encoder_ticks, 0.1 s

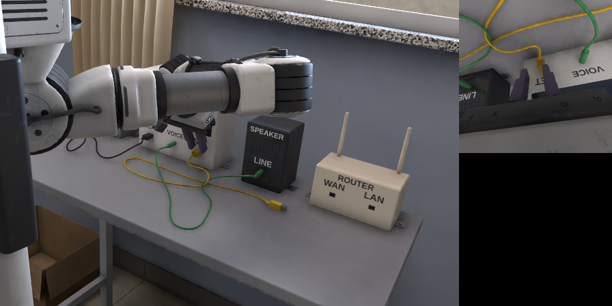R joints 35 94 -101 111 64 -70 76, 771 172 74, 44 6 -90, -13 99 1, 25. Torso joints 627. Camera -66 -549 531, 74 55 -39, 62 -78 10
2442,3117,903,3313,2778,1248,2914,25,627

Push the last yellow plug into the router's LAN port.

2477,3125,916,3339,2787,1226,2987,20,630
